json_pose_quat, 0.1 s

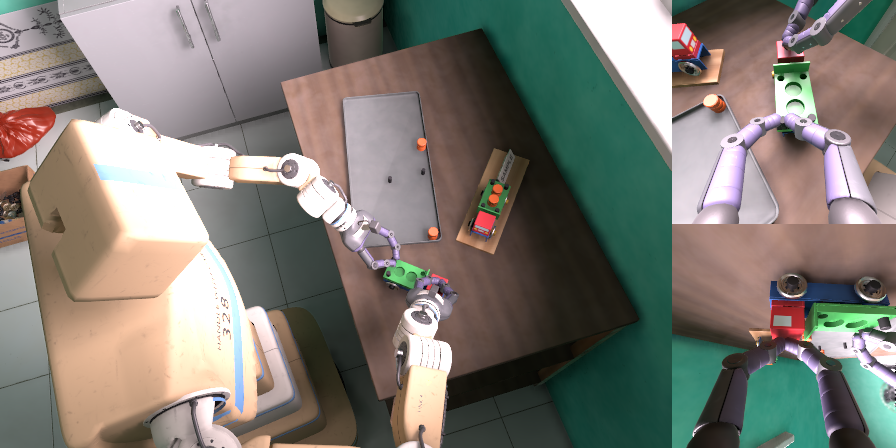R 513 -67 82, 52 49 -70, -68 73 0, 0, tips 0 -5 145, 0 5 146. L 449 30 63, 48 -56 -67, -76 -65 0, 1, tips 0 8 144, 0 -10 145. Base. Camera 222 -399 1257, 11 42 -90, 93 -37 -6
{"right": {"position": [0.513, -0.067, 0.082], "rotation": [0.358, -0.339, 0.858, 0.142], "gripper": 0.000, "thumb": [0.000, -0.005, 0.145], "index": [0.000, 0.005, 0.146]}, "left": {"position": [0.449, 0.030, 0.063], "rotation": [0.168, 0.829, -0.384, 0.369], "gripper": 0.001, "thumb": [0.000, 0.008, 0.144], "index": [0.000, -0.010, 0.145]}, "base": [0.000, 0.000, 0.000]}

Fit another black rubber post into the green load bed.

{"right": {"position": [0.512, -0.067, 0.078], "rotation": [0.354, -0.340, 0.859, 0.142], "thumb": [0.000, 0.016, 0.133], "index": [0.000, -0.026, 0.126]}, "left": {"position": [0.448, 0.031, 0.053], "rotation": [0.165, 0.832, -0.385, 0.364], "gripper": 0.000, "thumb": [0.000, -0.019, 0.126], "index": [0.000, 0.031, 0.116]}}
